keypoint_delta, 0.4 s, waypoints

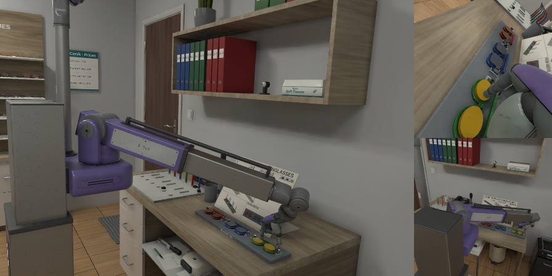R 260 566 1133, 0 100 -1, -54 0 84, 38, tips 15 9 122, 15 91 122, 7 34 77, -8 29 69, -18 31 61. Base. Camera 618, 1 15 99, 100 -4 0

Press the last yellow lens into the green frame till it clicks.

R482507528502501496497500503t500499500i500497501m499502508r500502507l500501509 B500500500
